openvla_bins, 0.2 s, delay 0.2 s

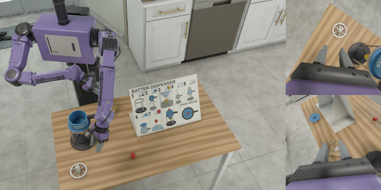R -242 -21 1631, 72 51 47, -7 73 -68, 35. L -241 265 1388, -29 80 52, -63 -57 53, 40. Base. Camera 2132, 0 -68 -74

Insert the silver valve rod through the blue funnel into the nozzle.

131 130 130 128 128 128 96 128 128 128 128 128 128 109 128 128 128
